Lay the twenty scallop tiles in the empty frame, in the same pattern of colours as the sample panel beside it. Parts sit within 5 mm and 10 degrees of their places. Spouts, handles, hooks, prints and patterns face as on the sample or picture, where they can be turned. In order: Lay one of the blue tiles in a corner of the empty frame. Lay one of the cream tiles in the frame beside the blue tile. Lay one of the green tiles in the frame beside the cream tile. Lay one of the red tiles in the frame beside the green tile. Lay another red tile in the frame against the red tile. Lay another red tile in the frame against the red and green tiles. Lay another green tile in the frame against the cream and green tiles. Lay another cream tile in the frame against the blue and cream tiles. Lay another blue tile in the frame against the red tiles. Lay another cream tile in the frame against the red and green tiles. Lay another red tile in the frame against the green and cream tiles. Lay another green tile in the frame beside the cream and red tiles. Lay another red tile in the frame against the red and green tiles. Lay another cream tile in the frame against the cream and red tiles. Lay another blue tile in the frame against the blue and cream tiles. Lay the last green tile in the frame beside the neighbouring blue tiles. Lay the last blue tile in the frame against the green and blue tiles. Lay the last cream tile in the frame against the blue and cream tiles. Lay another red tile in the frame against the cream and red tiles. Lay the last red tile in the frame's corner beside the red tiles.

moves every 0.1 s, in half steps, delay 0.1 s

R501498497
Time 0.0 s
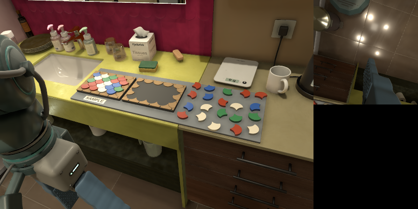C542 R453596293500600500408500540090e479487212

E510492
E534472
E563448
E582433
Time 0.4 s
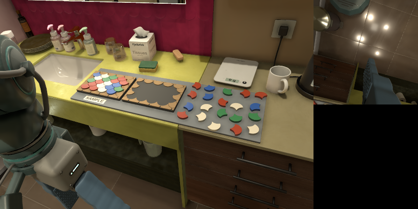C542 R453596293500600500408500540090e479487212

E579436
E555455
hold
hold
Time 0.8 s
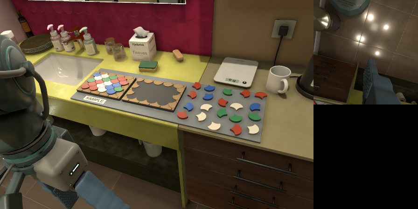C542 R453596293500600500408500540090e479487212

hold
hold
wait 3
B502506500
B506516500
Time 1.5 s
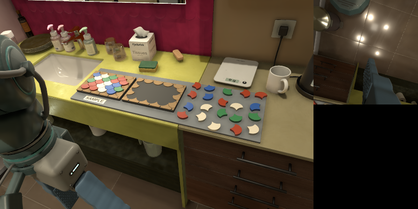C542 R453596293500600500408500540090e479487212

B511528500
B515538500
B518547500
B521555499
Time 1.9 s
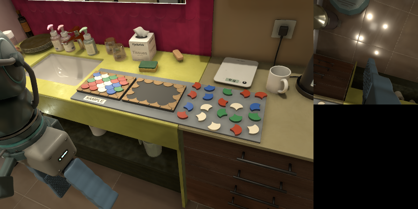C542 R446596300500600500408500540090e471487220

R498496496 B524561499
B525564499
B525565500
B524564500
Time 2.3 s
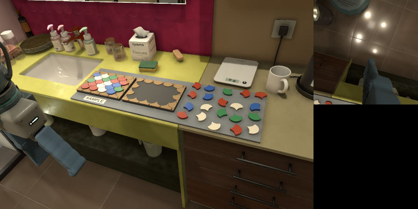C542 R430595316500600500409500540090e453487238

B523560500
B521554500
B518546500
B514537500
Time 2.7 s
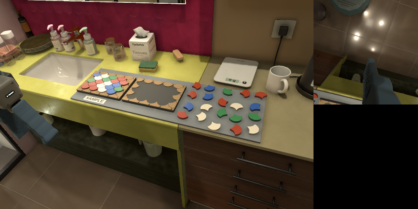C542 R409596337500600500409500540090e434487256

B510526500
B506515500
B505505500
B510502500
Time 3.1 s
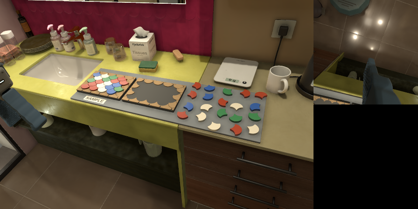C542 R400596346500600500409500540090e425487265

B521503500
B534506500
B546507500
B554509500
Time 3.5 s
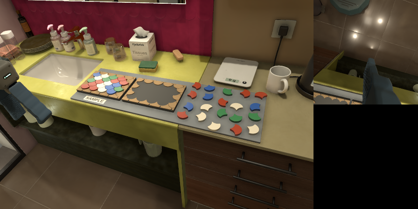C542 R402595353500600500409500540090e427487273

B561510500
B565511500
B568512500
B567512500
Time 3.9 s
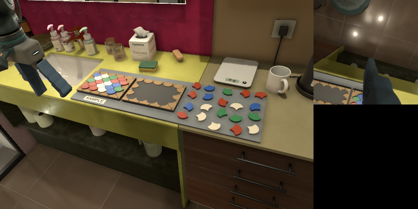C542 R408596377500600500409500540090e433487297

B565511501
B560510501
B554509500
B545508500
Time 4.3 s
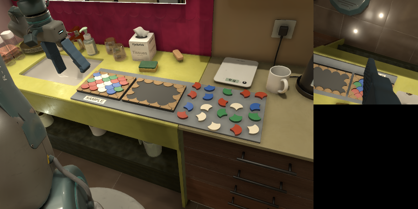C542 R413596400500600500408500540090e439487322

B534506500
B522504500
B510502500
hold
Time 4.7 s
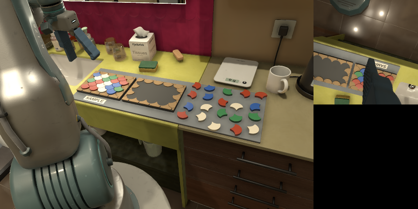C542 R417596418500600500408500540090e443487337

hold
hold
hold
hold
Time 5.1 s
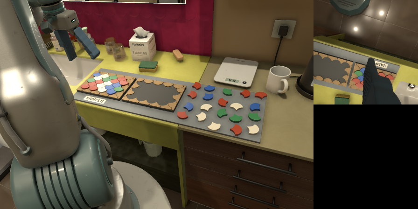C542 R417595418500600500408500540090e443487338

hold
hold
R520498502
R543498510501500502500
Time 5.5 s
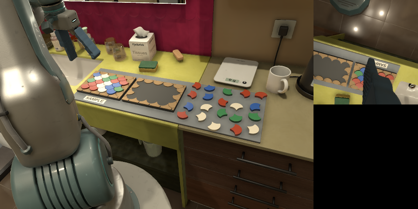C542 R417595418500600500408500540090e443487338

R576498520502500504500
R599496527502500506500
R620496535502502505500
R631498538505502507500
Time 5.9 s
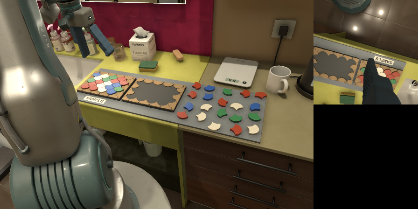C542 R428596421498600500408498540090e448487339

R637498541505500506500
R635498538504500505500
R623498535504502503500
R602498527502502504500
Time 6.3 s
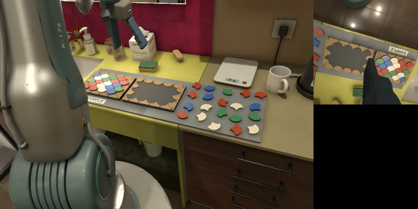C542 R458596431492600503409492541090e458489344

R571496518
R546496511503500501500
R520498504502500499500
hold
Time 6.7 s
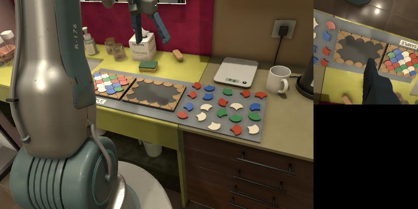C542 R474596436490599504410489541090e465492348

hold
hold
hold
R501496497
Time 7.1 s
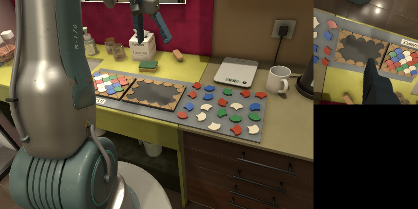C542 R475596436490599504410489541090e465492348

R500494496
hold
hold
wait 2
R501504497e502510504
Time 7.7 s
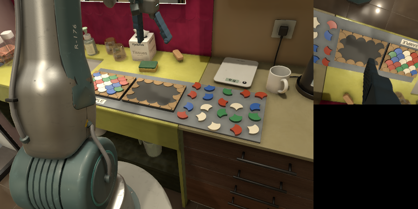C542 R475595436490599504409489541090e465492348

R501516497e502522504
R501530497e500536504
R499542498e501544506
R499550498e502548508
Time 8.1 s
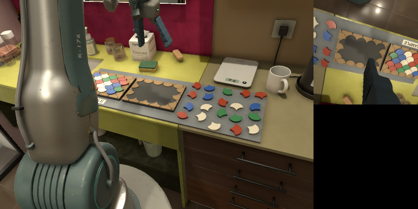C542 R475600436490599504409489541090e465496348

R500550496e501548506
R501548497e503548505
R501540497e502546504
R501538497e502546504
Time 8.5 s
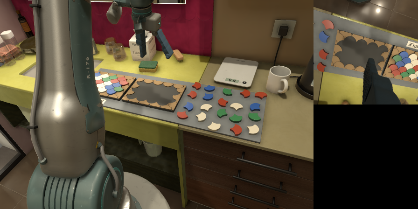C542 R475609436490599504409489541090e465505349

R501538497e501546502
R501542497e502548504
R499544498e500548504
R499542498e500548504
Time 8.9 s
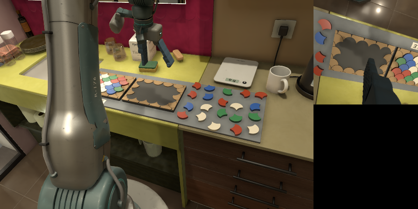C542 R475619436490599504409489541090e465514348

R499544498e500548504
R501540497e502546504
R501540497e502546504
R501536497e501546502
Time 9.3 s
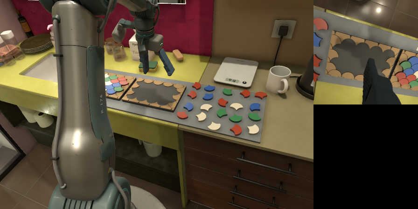C542 R475628436490599504409489541090e465523349

R501530497e500546500
R501518497e500532500
hold
R499498498
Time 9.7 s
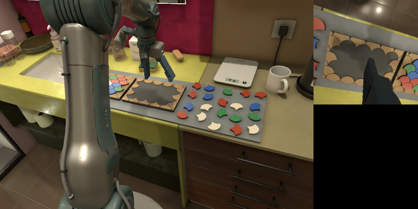C542 R475634436490599504409489541090e465531348

hold
hold
hold
R512502494500502500460
R525506492501504502460
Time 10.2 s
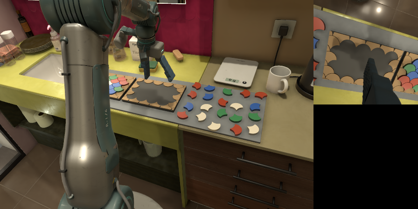C542 R475634436490599504409489541090e465531348

R544516489502506504460
R558530486502506504500
R572546482502508504470
R579560481503510505500
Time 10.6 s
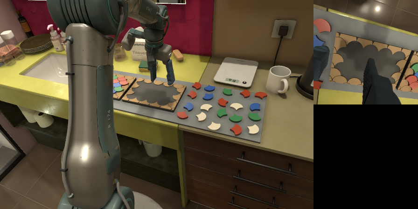C542 R482638435489599505411487544050e469532348

R582572482503512505500
R580580481502510503500
R572578482504508502500
R560568485504508502500
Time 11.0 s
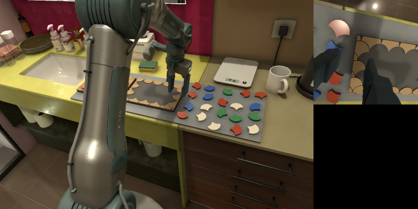C542 R497650432485599508415484550044e478537352

R541548488
R524532492500504500500
R512514496
hold
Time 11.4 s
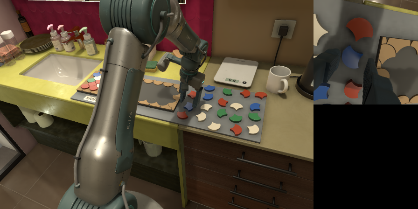C542 R508664429484598510418481553044e485541356

R499498498502500499500
hold
hold
hold
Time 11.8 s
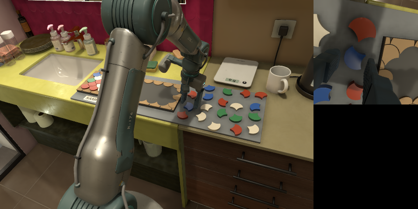C542 R509665429484598510418481554044e486542356

R498502501
R498506501
R498510501500498500500
R498510501
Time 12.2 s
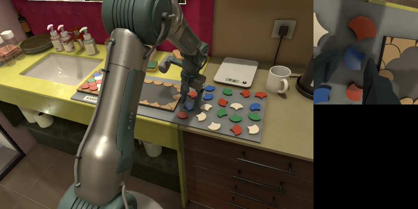C542 R509666429484598510418481554044e486542356

R499510498
R499508498
R499506498
R499504498
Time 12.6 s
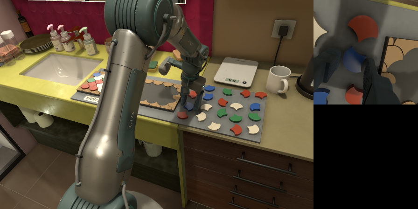C542 R509668430484598510417481553044e486543358

R499502498
R499502498
R499502498
R499502498
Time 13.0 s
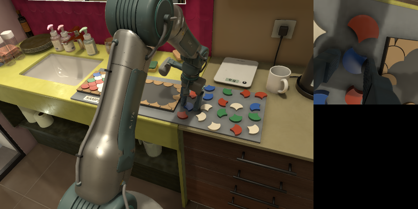C542 R509669430484598510417481553044e487544358

R499502498
R499498498
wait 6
R499498498498500501487
hold
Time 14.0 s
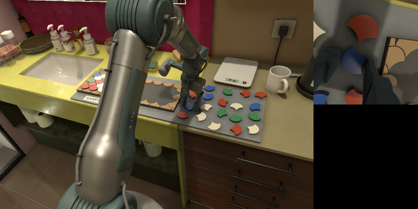C542 R509669430484598510417481553044e487544358

hold
hold
hold
hold
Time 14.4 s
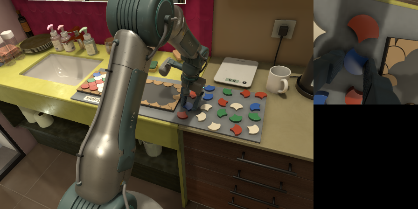C542 R509669430484598509417481553037e487544359

R500498497502500499493
hold
hold
hold
R499480498
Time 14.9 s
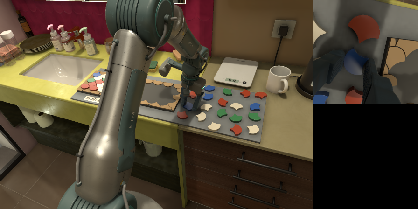C542 R509669429484598510417481553037e487544358

R496462501500504500500
R487452510500516500500
R474458525500532500500
R456474544500556500500
